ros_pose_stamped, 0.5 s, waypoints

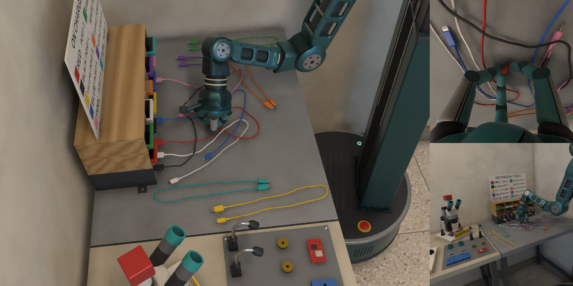R 433 211 24, 8 -6 -99, 8 -99 7, 14, tips 0 -9 153, 23 13 153, -9 5 153. Base. Camera 245 1081 1058, 13 -61 -78, -99 -14 -6
pose: {position: {x: 0.4334, y: 0.2112, z: 0.0238}, orientation: {x: 0.998, y: 0.040, z: 0.040, w: 0.031}}
gripper: {position: 0.0136}
thumb: {thumb_x: 0.0000, thumb_y: -0.0093, thumb_z: 0.1530}
index: {index_x: 0.0226, index_y: 0.0131, index_z: 0.1529}
middle: {middle_x: -0.0085, middle_y: 0.0049, middle_z: 0.1528}
base: {forward: 0.0000, left: 0.0000, turn_left: 0.000}

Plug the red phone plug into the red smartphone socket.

pose: {position: {x: 0.4328, y: 0.2114, z: 0.0348}, orientation: {x: 0.996, y: 0.040, z: 0.069, w: 0.048}}
gripper: {position: 0.0003}
thumb: {thumb_x: 0.0000, thumb_y: -0.0009, thumb_z: 0.1489}
index: {index_x: 0.0225, index_y: 0.0127, index_z: 0.1527}
middle: {middle_x: -0.0027, middle_y: 0.0014, middle_z: 0.1494}
base: {forward: 0.0001, left: 0.0000, turn_left: 0.000}
